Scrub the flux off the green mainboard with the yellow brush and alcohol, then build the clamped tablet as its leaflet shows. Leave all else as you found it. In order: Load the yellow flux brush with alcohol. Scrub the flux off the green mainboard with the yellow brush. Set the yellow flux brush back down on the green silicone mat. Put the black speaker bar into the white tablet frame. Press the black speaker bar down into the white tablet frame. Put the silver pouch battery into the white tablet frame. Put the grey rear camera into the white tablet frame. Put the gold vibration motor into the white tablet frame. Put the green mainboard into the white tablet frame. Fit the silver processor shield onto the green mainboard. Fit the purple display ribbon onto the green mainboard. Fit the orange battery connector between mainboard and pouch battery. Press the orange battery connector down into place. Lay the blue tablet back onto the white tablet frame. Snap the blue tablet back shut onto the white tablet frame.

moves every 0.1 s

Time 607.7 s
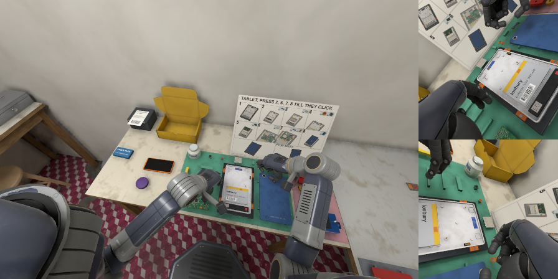C551 R561651326500600499438500578012t518528607i518566608m506543574r490540566l479539559e555632244 L505652309499600496444496417071t515496624i524411626m506410625r490460566l478461559e433630246

R455510527501519500500 L449488495500523499500e453480484
R455510527501519500500 L448488495500523499500e458478483
R455510527501519500500 L449488495501523499500e462476484
R454510527501519500500 L451489495501522499500e467476486
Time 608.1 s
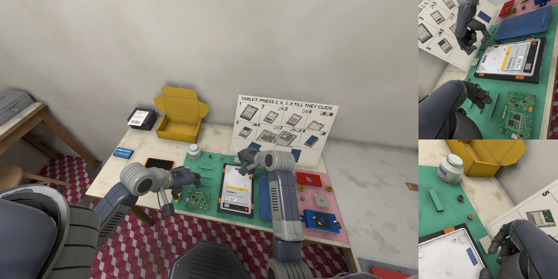C550 R541656338500600499463501593012t518528607i518566608m506543574r490540566l479539559e553632244 L481647308499600498419498441071t515496624i524411626m506410625r490460566l478461559e413620239

R454510527501519500500 L454489495501521499500
R455510528501519500500 L462491496500517499500
R455510528501519500500 L474493497500513499500
R457509526501518500500 L485496497500508499500
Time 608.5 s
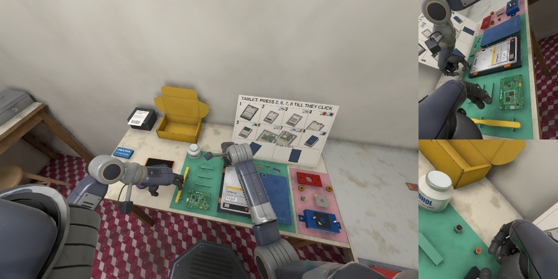C551 R521660351500600499491501600012t518528607i518566608m506543574r490540566l479539559e547630253 L465643306500600500407500464071t515496624i524411626m506410625r490460566l478461559e404611235

R460508524501517500500
R467507520501514500500 L500499498
R476504515501510500500
R486502508501507500500
